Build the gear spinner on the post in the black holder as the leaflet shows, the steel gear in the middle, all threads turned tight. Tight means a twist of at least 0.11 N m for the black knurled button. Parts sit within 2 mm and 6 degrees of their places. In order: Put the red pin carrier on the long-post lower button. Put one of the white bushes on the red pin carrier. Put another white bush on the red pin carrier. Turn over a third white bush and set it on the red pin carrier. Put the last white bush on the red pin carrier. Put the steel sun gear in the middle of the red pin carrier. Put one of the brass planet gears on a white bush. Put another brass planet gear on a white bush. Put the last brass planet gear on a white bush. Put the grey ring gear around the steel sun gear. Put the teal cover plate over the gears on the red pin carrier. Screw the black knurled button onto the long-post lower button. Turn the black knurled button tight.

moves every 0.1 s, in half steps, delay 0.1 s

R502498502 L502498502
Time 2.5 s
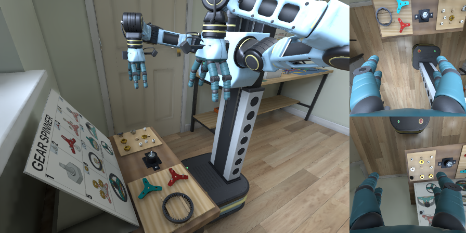C527 R463546431500600500539500408112t519434631i519566631m481566631r481434631e469502507 L527533370500600500461500592112t519566631i519434631m481434631r481566631e596499345

B500504502
B501515505
R502500500 L502500500 B503530510
B504543515
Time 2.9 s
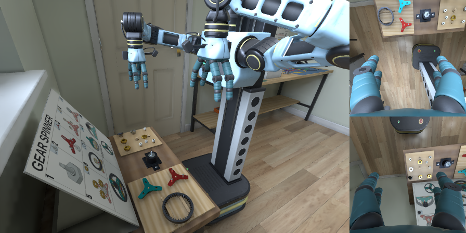C527 R464546428500600500540499408112t519434631i519566631m481566631r481434631e469502504 L528532367500600500460500592112t519566631i519434631m481434631r481566631e597499343

B505551519
B505555520
B505553519
B504547517
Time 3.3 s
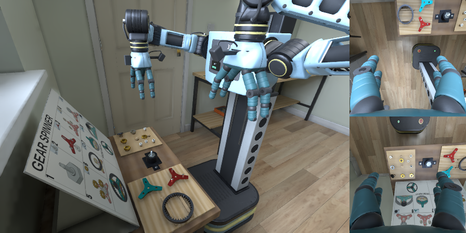C527 R474546400500600500545500411112t519434631i519566631m481566631r481434631e474502479 L541533342500600501455499589112t519566631i519434631m481434631r481566631e610499325

B503536513
B502522508
hold
hold
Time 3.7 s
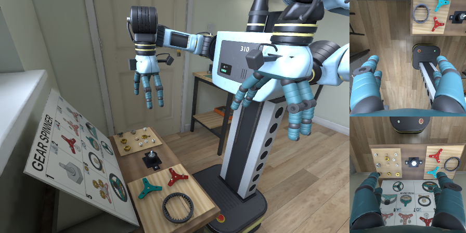C527 R481546384500600501548501412112t519434631i519566631m481566631r481434631e478502461 L550533329500600501452499588112t519566631i519434631m481434631r481566631e620498312

hold
hold
hold
hold
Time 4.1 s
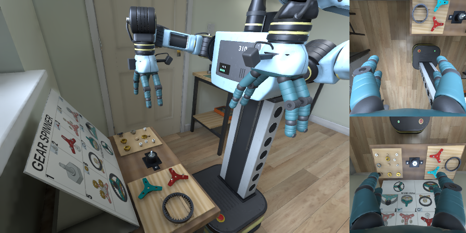C527 R480546385500600500548500412112t519434631i519566631m481566631r481434631e479502461 L549533330500600501452500588112t519566631i519434631m481434631r481566631e621499312

hold
hold
hold
hold
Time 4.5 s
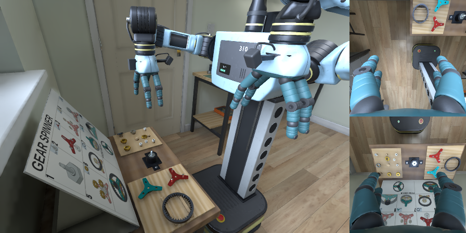C527 R480546385500600500548500412112t519434631i519566631m481566631r481434631e479502461 L549533330500600500452500588112t519566631i519434631m481434631r481566631e621499312

hold
hold
hold
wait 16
R496512506498498502500t500509500i500491500m500491500r500509500 L492512508500514500500t500490500i500510500m500510500r500490500
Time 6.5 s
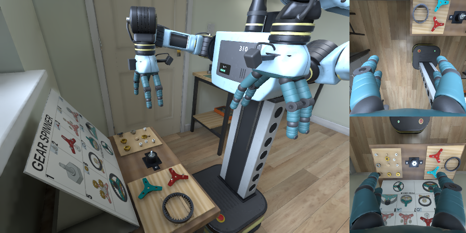C527 R480546385500600500548500412112t519434631i519566631m481566631r481434631e479502461 L549533330500600500452500588112t519566631i519434631m481434631r481566631e621499312

R490528508496496504500t500512500i500488500m500488500r500512500 L484526514500528500500t500488500i500512500m500512500r500488500
R482554512494494508500t500511500i500489500m500489500r500511500 L468548522500550500500t500489500i500511500m500511500r500489500
R474574516492492510500t500511499i500490499m500490499r500510499 L456566528500568500500t500489500i500511500m500511500r500489500
R468588518492492512500t500511499i500489500m500489500r500511500 L448578533500582500500t500489499i500511500m500511500r500489500
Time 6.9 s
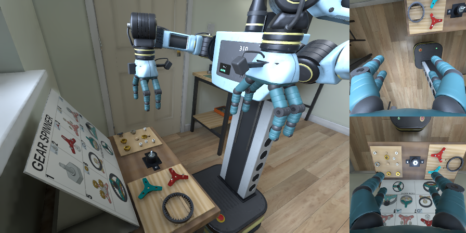C527 R479551386498600498549500413091t519447631i519554632m481554632r481446632e478504462 L546537331500600501466500594092t519553631i519446631m481446631r481554631e619498312

R466594520492490514500t500511493i500489496m500489496r500511496 L442586533500588502500t500489494i500511496m500511496r500489496
R466598520490490514500t500514486i500488489m500488489r500512489 L440588535500590502500t500488487i500511490m500511490r500489490
R466598520490488514500t500516483i500484483m500484483r500516483e490538538 L438588535500592502500t500485483i500515484m500515484r500485484
R466598520490488514500t500513486i500486484m500486484r500514484 L436588537502592502500t500487486i500515484m500515484r500485484
